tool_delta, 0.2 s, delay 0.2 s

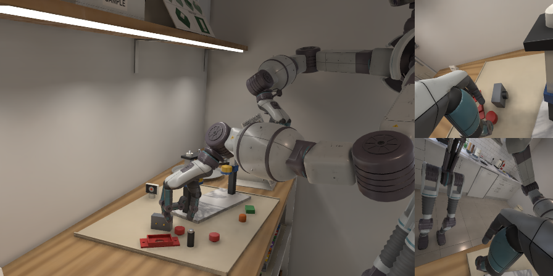R 281 295 1468, 0 100 0, 45 0 -89, 17, tips 22 32 153, 23 84 154, 9 54 92. L -57 440 1071, 0 100 -1, 94 0 35, 25, tips 22 -26 153, 22 -90 155, 9 -54 93. Base. Camera 1327, 1 19 98, 100 -5 0

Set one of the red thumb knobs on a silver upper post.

R500500500500500500499t500500500i500501500m500500500 L500501505500500500499t500500500i500501500m500500500 B500500500
